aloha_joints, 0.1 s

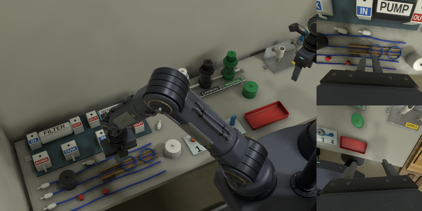R joints -49 2 -41 127 -22 56 1, 311 -212 224, -1 0 -100, 34 -94 0, 80. L joints 33 26 -14 106 -14 34 -34, 333 483 75, 0 0 -100, 2 -100 0, 18. Torso joints 569. Base. Camera -337 638 1281, 55 -24 -80, -41 -91 0
[0.581, 0.462, -0.245, 1.853, -0.236, 0.599, -0.589, 0.17, -0.863, 0.043, -0.722, 2.216, -0.383, 0.985, 0.023, 0.72, 0.569, 0.000, 0.000, 0.000]

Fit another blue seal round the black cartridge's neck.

[0.593, 0.494, -0.243, 1.852, -0.234, 0.566, -0.592, 0.17, -0.863, 0.043, -0.722, 2.215, -0.383, 0.985, 0.023, 0.72, 0.569, 0.000, 0.000, 0.000]
